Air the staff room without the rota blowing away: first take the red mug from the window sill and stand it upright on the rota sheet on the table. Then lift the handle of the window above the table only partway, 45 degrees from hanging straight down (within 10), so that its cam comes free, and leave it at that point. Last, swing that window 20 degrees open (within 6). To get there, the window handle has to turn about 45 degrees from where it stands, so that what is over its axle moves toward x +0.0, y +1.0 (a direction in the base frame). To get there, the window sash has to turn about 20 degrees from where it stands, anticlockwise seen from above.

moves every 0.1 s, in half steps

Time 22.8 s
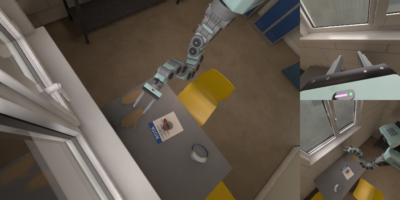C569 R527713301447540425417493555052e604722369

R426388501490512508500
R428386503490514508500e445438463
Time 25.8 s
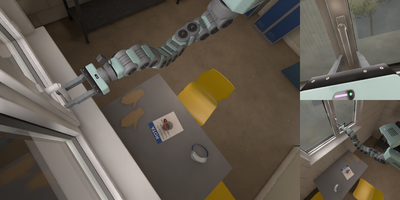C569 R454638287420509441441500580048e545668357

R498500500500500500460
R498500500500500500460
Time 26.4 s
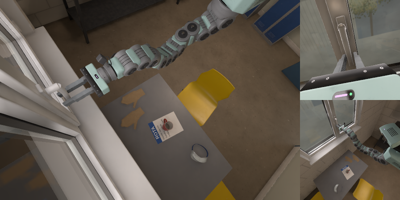C569 R453638287420509441440500580024e545668357

hold
hold
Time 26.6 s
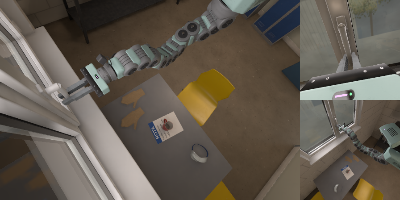C569 R454638286420509441440500580017e545668357

hold
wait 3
R492498510512500510500
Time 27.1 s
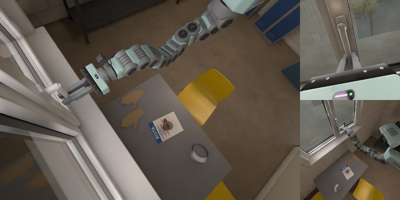C569 R454638286420509441440500580017e545668357

R484498520526500518500
R477496530534500525500
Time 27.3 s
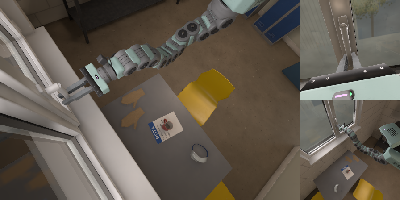C569 R453638286421509440439492579019e545667358

R471494539536504527500
R465490545535504529500
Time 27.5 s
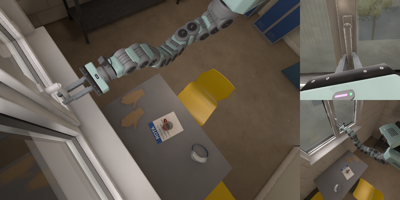C569 R453638287421509440439482577021e544667358

R461486547535504529500
R461482547535504529500
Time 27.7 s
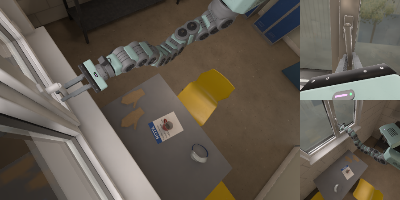C569 R451637290420509441441468575021e543667360

R463478545533506529500
R465474545534506527500
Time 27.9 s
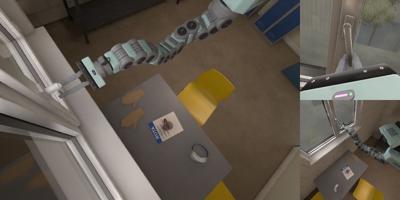C569 R449636293419508442446452569021e542666362

R465470543534504529500e482480528
R465466543534504529500e482478528
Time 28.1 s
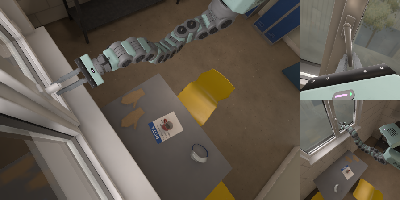C569 R447635295418508443450441563020e541664364

R469464541532504529500e486480528
R471464538528504524500
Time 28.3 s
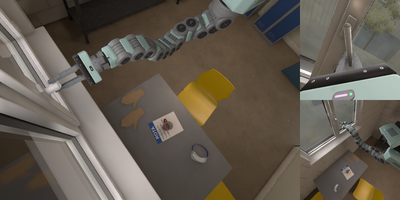C569 R446634297418508443454433558021e540662366

R475466532522504520500
R480470526514504514500
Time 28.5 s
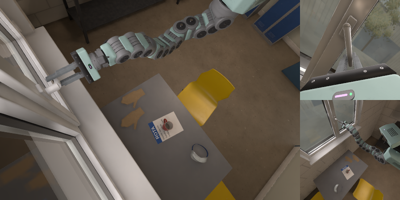C569 R444632299417507444459424551020e539661367

hold
hold
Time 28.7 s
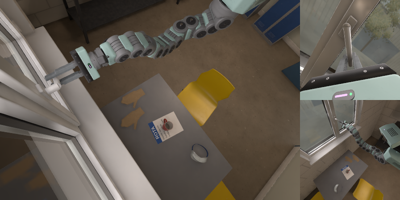C569 R444631299417508444460423549020e539660367

hold
R492486514490504500500
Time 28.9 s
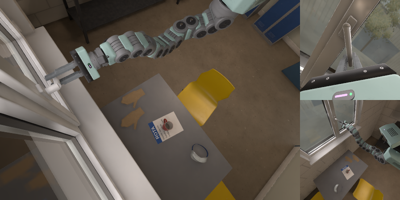C569 R444632299417508444460423549020e539660367

R498494510482504492500
R502498508484502492500
